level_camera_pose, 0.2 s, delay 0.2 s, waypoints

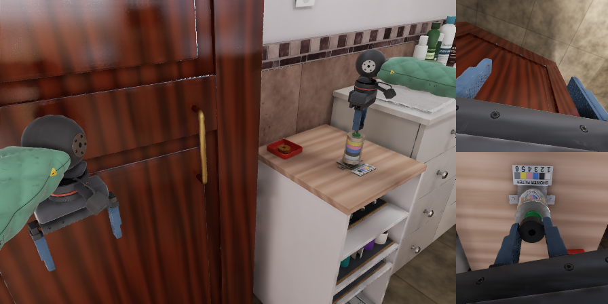R 442 442 1018, -1 100 -1, -66 -1 -75, 31. L -266 425 440, 0 100 0, -76 0 -65, 110. Base. Camera 596, -1 47 88, 100 1 0
R610611505499600499434499425031 L433606360500600500424500435110 B500500500

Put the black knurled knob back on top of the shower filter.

R610613505499600499434499425028
